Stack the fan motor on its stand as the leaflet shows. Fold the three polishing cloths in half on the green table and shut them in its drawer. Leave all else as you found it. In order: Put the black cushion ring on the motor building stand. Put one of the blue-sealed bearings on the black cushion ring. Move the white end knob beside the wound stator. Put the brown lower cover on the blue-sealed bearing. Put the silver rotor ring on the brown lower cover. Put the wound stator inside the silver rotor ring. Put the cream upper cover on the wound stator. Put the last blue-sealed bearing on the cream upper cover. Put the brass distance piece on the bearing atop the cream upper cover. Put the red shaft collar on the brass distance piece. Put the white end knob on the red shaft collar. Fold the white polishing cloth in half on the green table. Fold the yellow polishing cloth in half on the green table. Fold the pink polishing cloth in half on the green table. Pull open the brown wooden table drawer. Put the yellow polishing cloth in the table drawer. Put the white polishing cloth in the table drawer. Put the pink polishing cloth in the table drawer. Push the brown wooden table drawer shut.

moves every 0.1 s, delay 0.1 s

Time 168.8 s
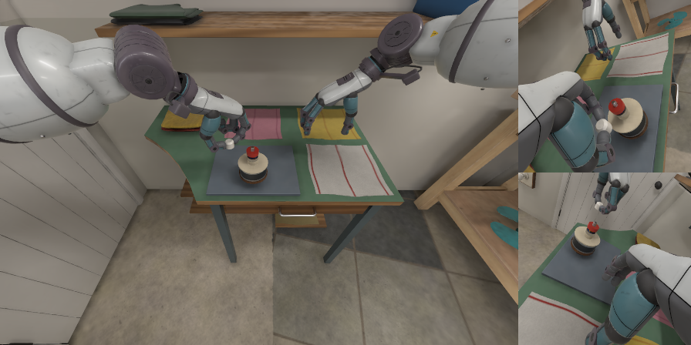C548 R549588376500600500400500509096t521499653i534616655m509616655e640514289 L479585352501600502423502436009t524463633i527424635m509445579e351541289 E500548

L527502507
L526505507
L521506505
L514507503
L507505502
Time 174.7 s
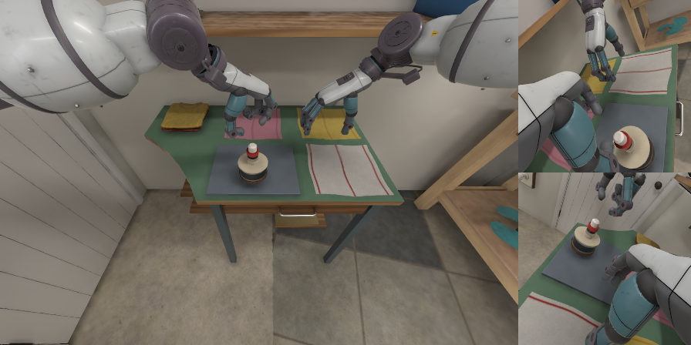C548 R549588376500600500400500509096t521499653i534616655m509616655e640514289 L493575355501600502423502437030t524477635i524407637m509446593e363536302 E500548

hold
hold
R507501496500503500500t500499500i500502500m500501500
R515501492500505500500t500498500i500503500m500502500
R524501487500507500500t500497500i500503500m500503500
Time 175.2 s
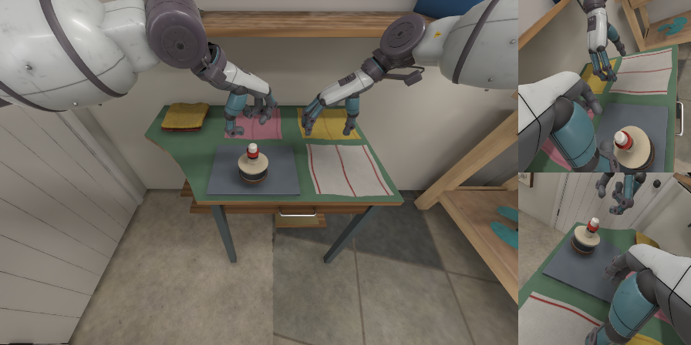C548 R551588375501600500401501512098t521499653i534617655m509617655e641514288 L493575355501600502423502436031t524477634i524407637m509446593e364535302 E500548

R530502484500509500500t500498500e523505470
R533503482500511500500t500497500i500503500m500504500e525509466
R533503482500511500500t500498500i500502500m500502500e524508464
R533503482500510500500t500496500i500504500m500505500
R532502482500510500500t500498500i500502500m500502500
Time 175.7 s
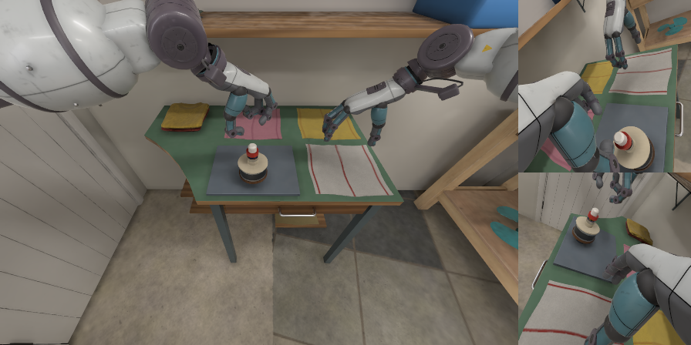C548 R567590367500600500404500529107t521494653i534621655m509621655e653516272 L493575356501600502423502436031t524477634i524407637m509446593e363535302 E500548

R532503482500511500500t500496500i500504500m500505500
R533503482500511500500t500498500i500502500m500502500
R533503482500510500500t501496499i500504499m500505500
R532503483500510500500t501498500i500502500m500502500
R526503486499508500500t500497499i500503499m500504500
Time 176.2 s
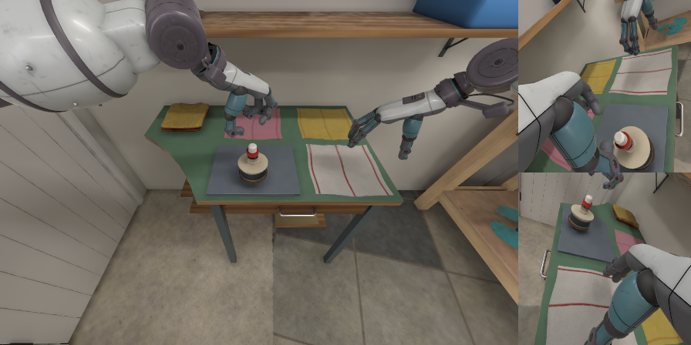C548 R585591357500600500412500547118t521489653i534627654m509627655e663522252 L493575356501600502423502437031t524477634i524407637m509446593e363535302 E500548

R519501490499506499500
R509501495
Rt500499500
R500500500500500500500
hold
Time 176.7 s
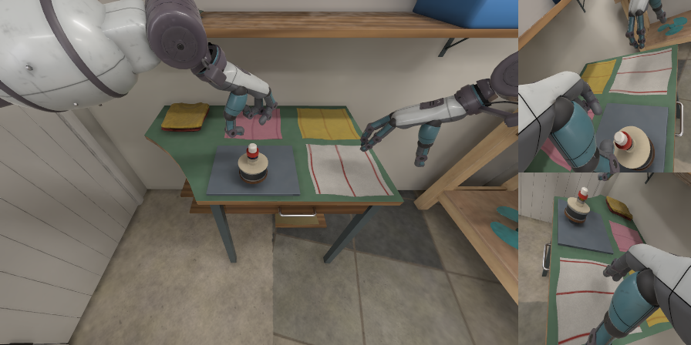C548 R591592353500600500416500554119t521487652i534626655m509630655e666526243 L493575356501600502423502436031t524477634i524407637m509446593e363535302 E500548

hold
hold
R499499501500500501500
R499498501501500502500
R498496502502500502500
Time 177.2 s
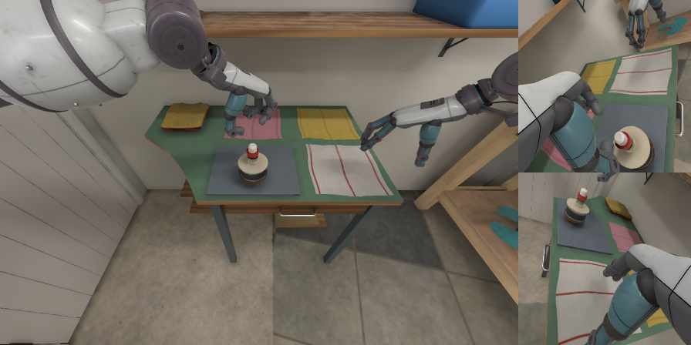C548 R591591353499600500416499554119t521486652i534626655m509630655e666526243 L493575356501600502423502436031t524477634i524407637m509446593e364535302 E500548

R498495502503500503500
R497493502503500504500
R497492502503500506500
R496491504504500506500e501500495
R496490505505501507500e501499494
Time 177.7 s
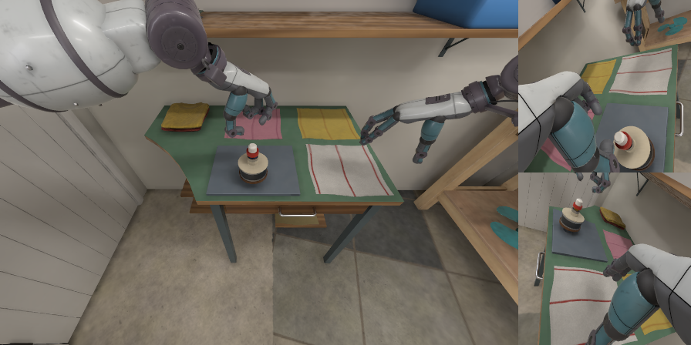C548 R590588355492600505416490553119t521486652i534626655m509630655e667527241 L493575356501600502423502436031t524477634i524407637m509446593e363535302 E500548

R496487505506501507500e502500491
R497486506507501508500e502503491
R497485507507502509500e502501490
R498484508508503510500e502501489
R499481509509504510500e502504489
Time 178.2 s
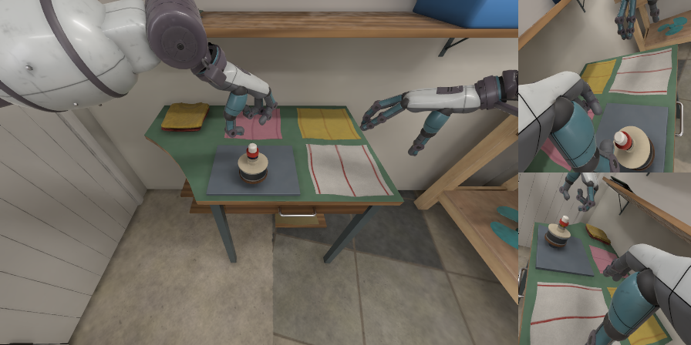C548 R587581359478596517420472553119t521486652i534626655m509630655e668527237 L493575356501600502423502436031t524477634i524407637m509446593e363535302 E500548

R500480510509504510500e502505490
R502479511509505510500e502506490
R504479512510506510500e502507488
R506479512510507510500e501507490
R508478513510508510500e502509488
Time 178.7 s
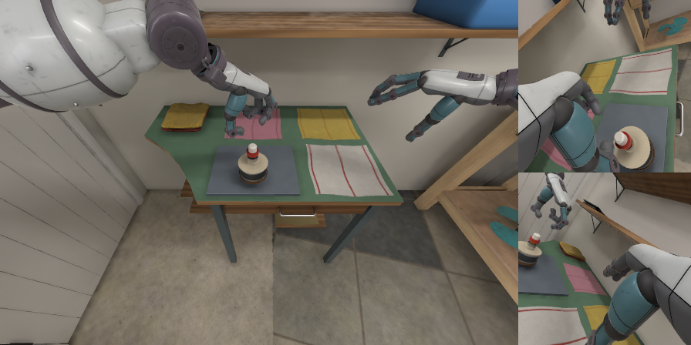C548 R587569365464586536432449553119t521486652i534626655m509630655e669530231 L493575356501600502423502436031t524477634i524407637m509446593e363535302 E500548

R511478514510509510500e501509488
R513479515509511510500e501510490
R515480515509512510500e501512491
R518483515508512510500e501514491
R521485515507513509500e501513492
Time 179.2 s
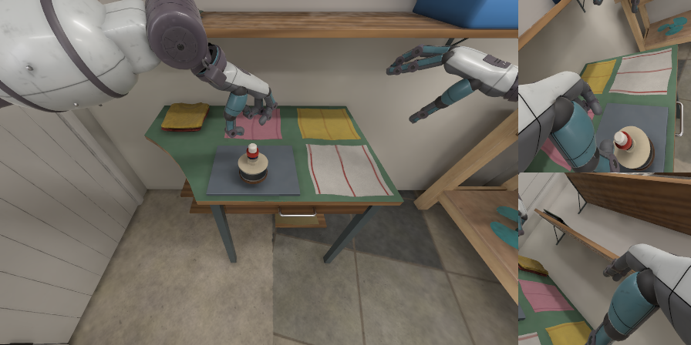C548 R594557374458571556454430554119t521486652i534626655m509630655e670534226 L493575356501600502423502436031t524477634i524407637m509446593e363535302 E500548

R523488514506514508500e501514492
R523491513505515508500e501514493
R524495513503515508500e500516495 Le500501499
R524500512501515507500e500518496 Le500500499
R524503511499515506500e499518497
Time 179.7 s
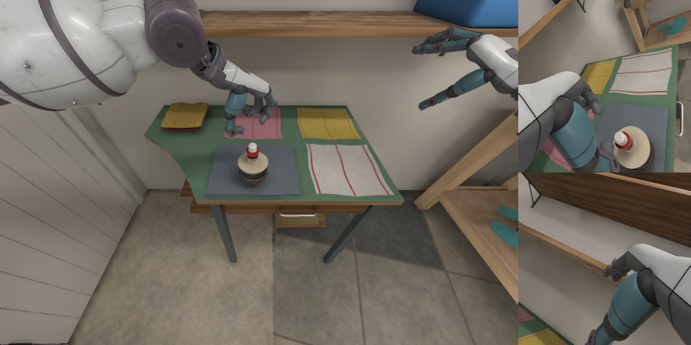C548 R607551382464560571480420557119t521486652i534626655m509630655e670540222 L493574355501600502423502436031t524477634i524407637m509446593e363534302 E500548

R524508511498516506500
R523516511495516506500e499522500
R518519509493514505500e498519504
R513521507492512504500e498516505
R509524504491510504500e498515505
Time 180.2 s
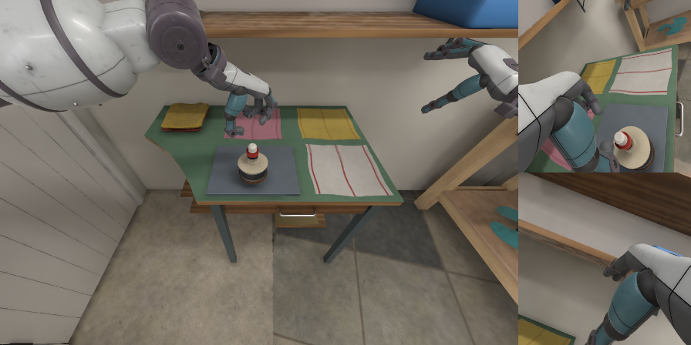C548 R618558387476563574503424565119t521486652i534626655m509630655e669550223 L493575356501600502423502436031t524477634i524407637m509446593e363535302 E500548

R505527503489508503500e498515506
R501528501488507502500e497514509
R498529500487505501500e497512510
R496529498486503500500e498508509
R494528497486501499500e498508509
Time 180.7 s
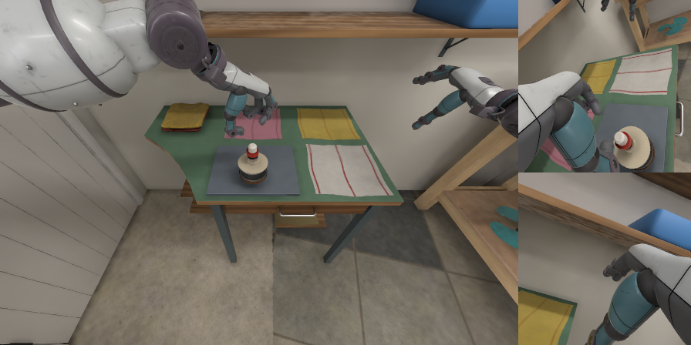C548 R619574388482577562515440579119t521486652i534626655m509630655e668557226 L493575356501600502423502436031t524477634i524407637m509446593e363535302 E500548

R494526495486500498500
R496524494486499497500
R497522494487497495500
R498520493487496494500
R500517492488495494500e499497509
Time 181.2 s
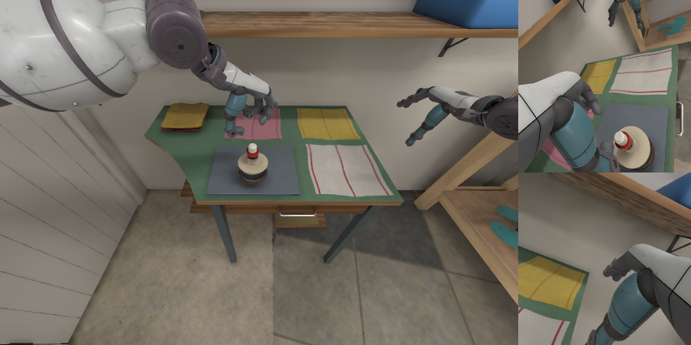C548 R617588384486590540511461591119t521486652i534626655m509630655e667560232 L493575356501600502423502436031t524477634i524407637m509446593e363535302 E500548

R502515492488494495500e500495507
R503512492489494495500e500496506
R503511491490493494500e499498507
R504509491491493494500e500496504
R504508492492493496500e500495504
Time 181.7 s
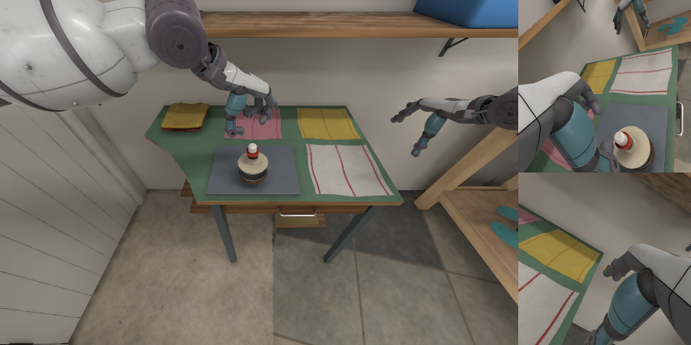C548 R618595379492598520496479598119t521486652i534626655m509630655e667559235 L493575356501600502423502436031t524477634i524407637m509446593e363535302 E500548

R504506492492493496500e500496504
R503505492493493496500e500497504
R503504493494494497500e500497503
R503503493494494498500e500497503
R502502493495495498500e500497502
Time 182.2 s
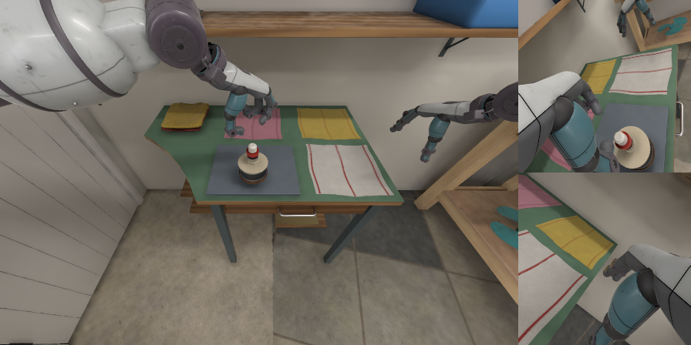C548 R621598374497600507484493598119t521486652i534626655m509630655e667557237 L493575355501600502423502436031t524477634i524407637m509446593e363535302 E500548

R502501495496496498500e500498502
R502501496497496499500e500498501
R501501497497497500500e500499501
R501501497498498499500
R500501498499498499500
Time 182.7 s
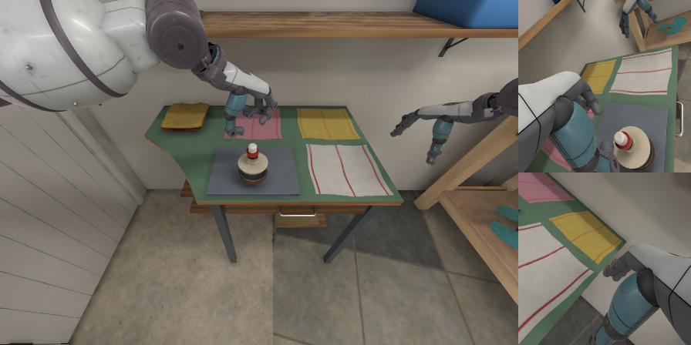C548 R622599371499600501476499597119t521486652i534626655m509630655e667555238 L493575356501600502423502436031t524477634i524407637m509446593e363535302 E500548

hold
hold
E498500
E485503
E460507
E429513
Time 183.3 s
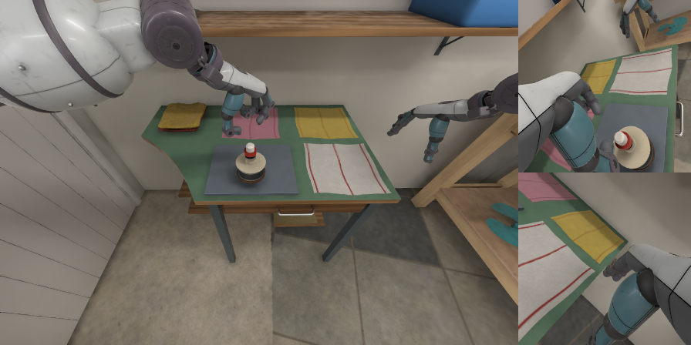C548 R617599374500600500472500596119t521486652i534626655m509630655e666555244 L489575355501600502425502434031t524477634i524407637m509446593e361535298 E498548

E397518
E370523
E352526
E344528
E346528
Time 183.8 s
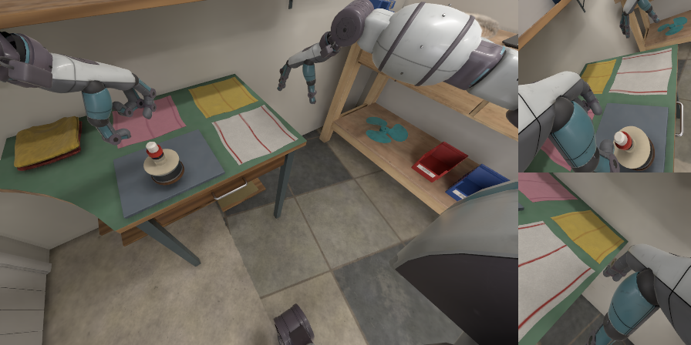C554 R516598419500600500422500563119t521486652i534626655m509630655e631554339 L421573330500600502475502403031t524477634i524407637m509446593e349533210 E464554

E358526
E380522
E410516
E445510
hold
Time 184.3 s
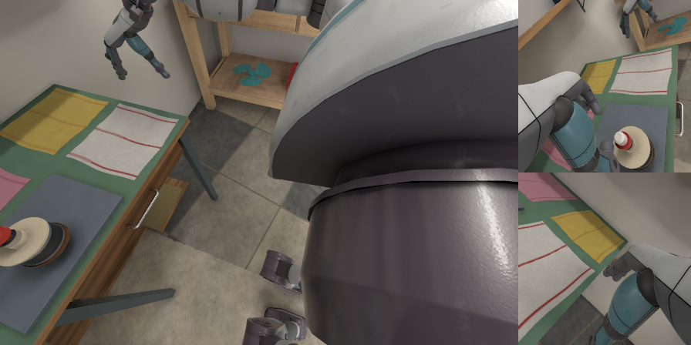C561 R398596392500600500400500501119t521486652i534626655m509630655e537552400 L378571263499600501541502409031t524477634i524407637m509446593e396531125 E425561

hold
hold
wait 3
E501500
E513497
E536492
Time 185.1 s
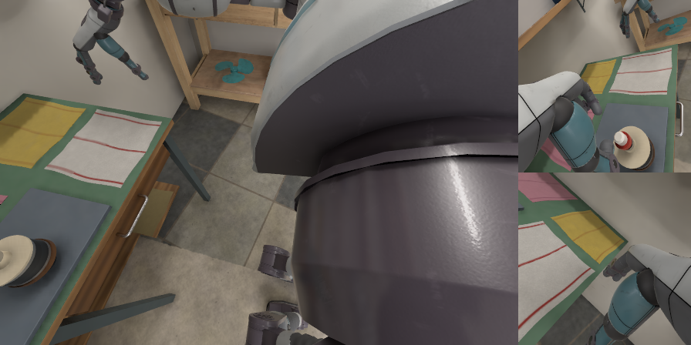C562 R389596386500600500400500495119t521486652i534626655m509630655e527552403 L377571257498600501546502411031t524477634i524407637m509446593e403531119 E422562

E568486
E600480
E627475
E647471
E657469
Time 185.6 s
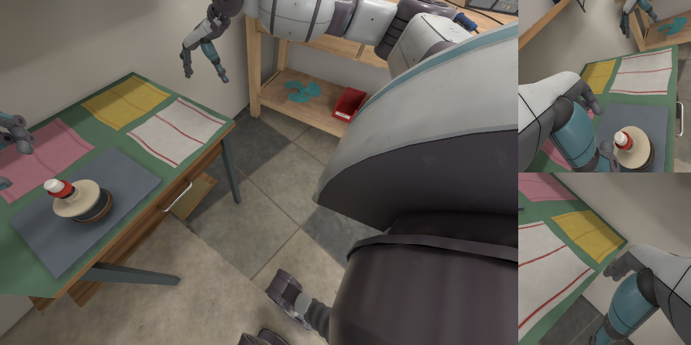C557 R464597417500600500408500539119t521486652i534626655m509630655e596553372 L398572305499600502503502400031t524477634i524407637m509446593e361532170 E448557

E657469
E647470
E627474
E599480
E565487
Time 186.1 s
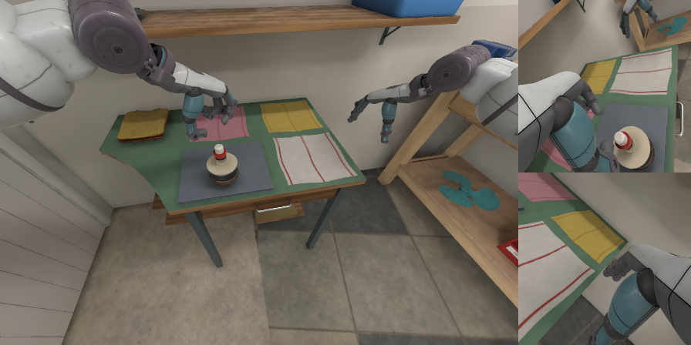C548 R602599386500600500462500593119t521486652i534626655m509630655e664556261 L476575354500600502432502427031t524477634i524407637m509446593e355535283 E492548

hold
hold
hold
hold
hold
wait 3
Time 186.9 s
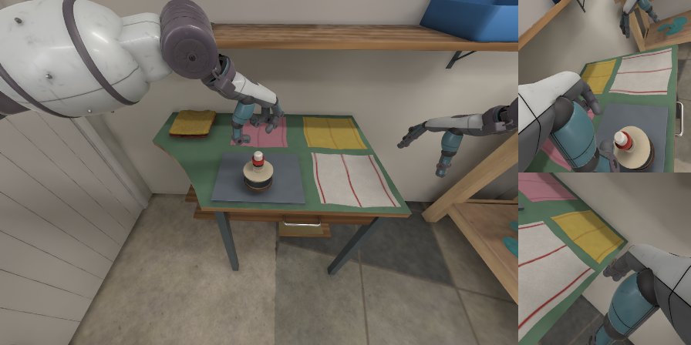C546 R626600366500600500478500598119t521486652i534626655m509630655e667556232 L497576355501600502421502439031t524477634i524407637m509446593e366536306 E502546

hold
R499500500 B500499500
R498500500 B500498500
R498500499 B500497501
R498500499 B500497501
R498500499 B500496501
R497500500 B500496500
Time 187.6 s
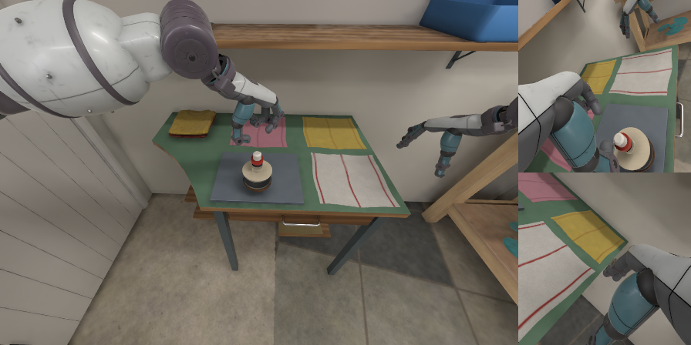C546 R625600366500600500478500598119t521486652i534626655m509630655e666556232 L497575355501600502421502439031t524477634i524407637m509446593e366536306 E502546

R497500500 B500495501
R496500499 B500495501
R495500499500501500500 B500494501
R495500499 B500494501
R495500499 B500493501
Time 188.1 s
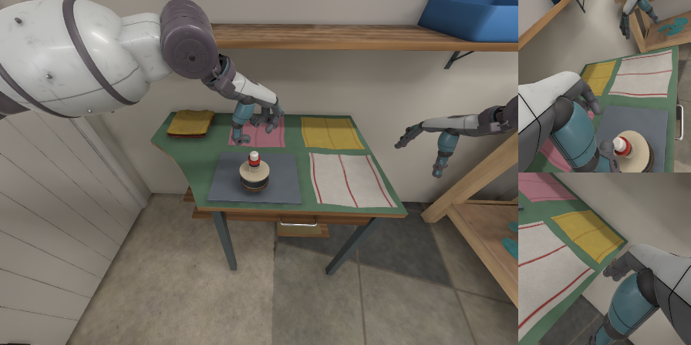C546 R623600365500600500479500598119t521486652i534626655m509630655e666556233 L497576355501600502421502439031t524477634i524407637m509446593e366536306 E502546

R494500499 B500492501
R494501499 B500492502
R494501499 B500491502
R493500498 B500491502
R493499498500501500500 B500490502
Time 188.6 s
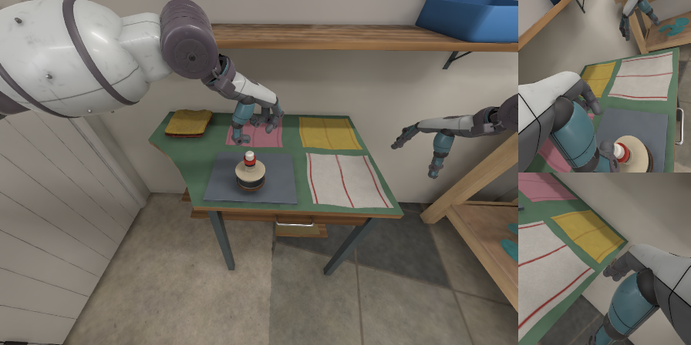C546 R620600365500600500479500598119t521486652i534626655m509630655e666557233 L497576355501600502421502439031t524477634i524407637m509446593e365536306 E502546

R493500498 B500490502
R492500499 B500489502
R491501499 B500489502
R491500499 B500489502
R491500498 B500488502
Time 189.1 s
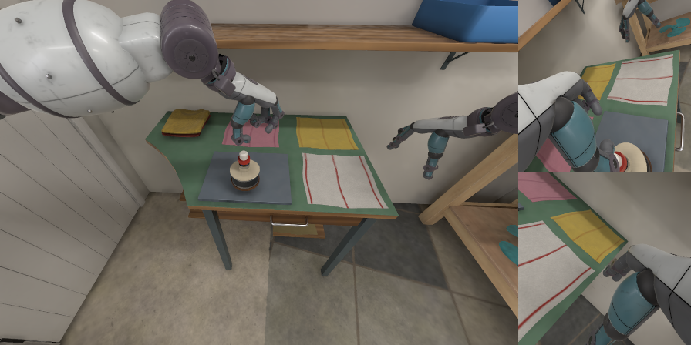C546 R615600364500600500480500598119t521486652i534626655m509630655e666558234 L497576355501600502421502439031t524477634i524407637m509446593e365536306 E502546

R490500498500501500500 B500487502
R490500498 B500487502
R490500499 B500487502
R490500499 B500486503
R489500498500501500500 B500486503
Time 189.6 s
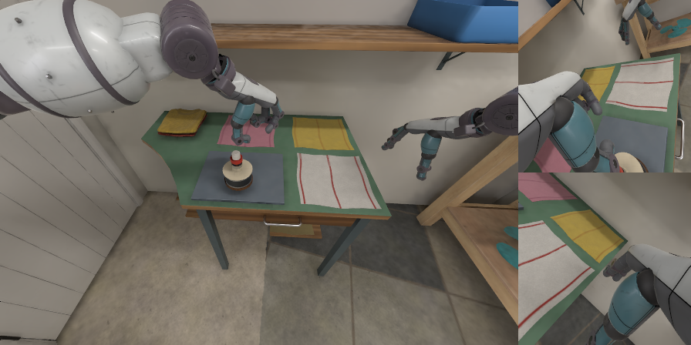C546 R610600363500600500481500598119t521486652i534626655m509630655e665559235 L497576355501600502421502439031t524477634i524407637m509446593e365536306 E502546

R489500498 B500486503
R489500498 B500485502
R489500498 B500485503
R489500498 B500485503
R487500498500501500500 B500484503
